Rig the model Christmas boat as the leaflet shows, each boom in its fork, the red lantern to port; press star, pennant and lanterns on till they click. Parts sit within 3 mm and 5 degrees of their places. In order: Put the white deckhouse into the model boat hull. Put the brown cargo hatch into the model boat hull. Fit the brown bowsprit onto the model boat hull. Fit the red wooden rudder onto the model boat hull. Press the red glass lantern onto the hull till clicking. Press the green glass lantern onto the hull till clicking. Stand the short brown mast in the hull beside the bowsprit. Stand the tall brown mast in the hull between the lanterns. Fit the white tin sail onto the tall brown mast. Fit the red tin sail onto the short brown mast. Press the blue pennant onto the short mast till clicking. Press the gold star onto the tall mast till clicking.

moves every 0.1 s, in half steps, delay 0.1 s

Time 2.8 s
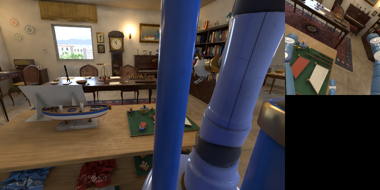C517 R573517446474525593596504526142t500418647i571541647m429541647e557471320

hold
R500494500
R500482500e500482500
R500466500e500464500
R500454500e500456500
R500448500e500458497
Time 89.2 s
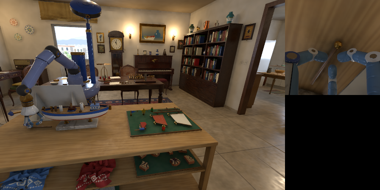C517 R321617451501600500488500599022t500481632i516510632m483510633e339498506

R500510500
R500512500
R500512500
R500510500
R500510500
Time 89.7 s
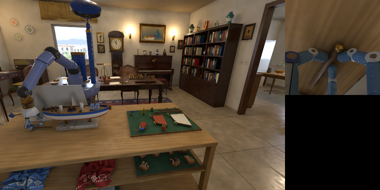C517 R321621451501600500488500599022t500481632i516510632m483510633e339500505

R500510500
R500500500
hold
hold
hold
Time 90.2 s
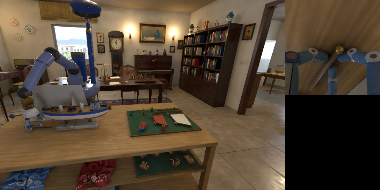C517 R321621451501600500488500599022t500481632i516510632m483510632e339500505

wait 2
Ri500499500m501499500
Rt500505500i496497500m504498500
hold
Rm504498500
Rt500499500i501500500m504497500
R500502500i501500500m504497500
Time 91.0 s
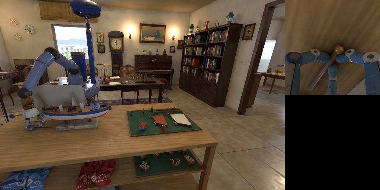C517 R321621451501600500488500599014t500484633i513508633m487508633e339500505

Rm504497500
Rt500501499i499499499m500499499
Rt500504499i496498498m502498498
Rt500504498i495497497m502498497
Ri496498498
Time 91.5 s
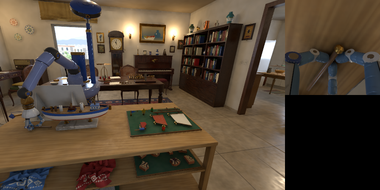C517 R321621451501600500488500599011t500484632i512507631m490506632e339500505

Ri498498499m503497498
hold
Ri500498500m502497499
R500502500
hold
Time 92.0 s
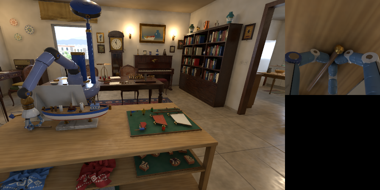C517 R321621451501600500488500599010t500485632i511507631m491506631e339500505

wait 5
Rt500503499i500497499m501497499
hold
hold
R500494500
R498488501
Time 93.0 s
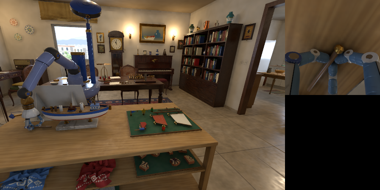C517 R321621451501600500488500599010t500484632i511506631m491506632e339500505

R500484500
R500482500i498499499m502498498
R500482500
R500484500
R500488500
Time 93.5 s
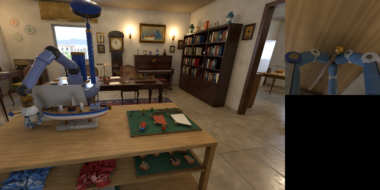C517 R321617451501600500488501599010t500485632i510507631m491506631e340497506

hold
hold
hold
R480496498
R461490493
R451484491
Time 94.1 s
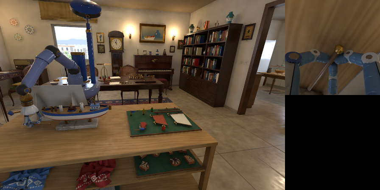C517 R318615451501600500488500599009t500485632i510507631m491506631e337497506

R450478489
R456468490500498500500
R461458490502496499500
R474450490500494497500
R485446491500494497500
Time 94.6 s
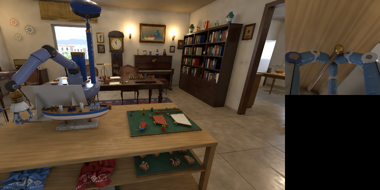C517 R307607448501600500486500599009t500485632i510507631m491506631e331495508

R496442493500492497500
R503444495500494497500
R507444496500494497500
R512446498
R516454500502498499500
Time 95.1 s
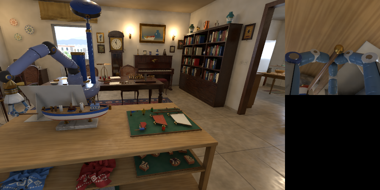C517 R307592446504600500480501598009t500485632i510507631m491506631e332488512

R517466502
R510482502
Ri499497499
R500498500
hold
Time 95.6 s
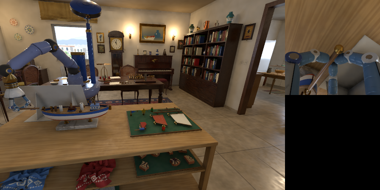C517 R309586447504600501480500598009t500485632i510507631m491506631e333486514

hold
Ri498499499
hold
hold
R503500500
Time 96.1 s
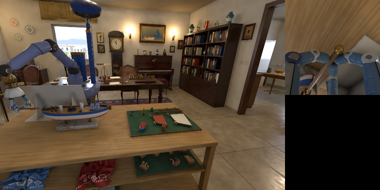C517 R309586447504600501480500598009t500485632i510507631m491507631e333486514

R507502502
R509502505500502500500
R511502507
R509502505500502497500
R511502504
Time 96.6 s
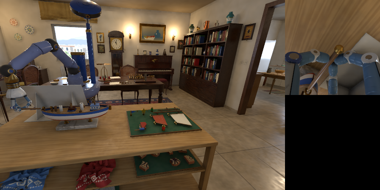C517 R312586448504600501481500598009t500485632i509507631m491507631e334485514

R511500504
R513500503
R510500502
R510500502i500497499
R513498503
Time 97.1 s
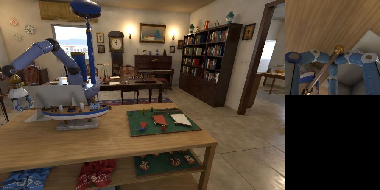C517 R314587448505600501481500598009t500485632i509507631m491507631e335484515

R513498503
R511500501
R511500501i499499499
R511500504
R511498504
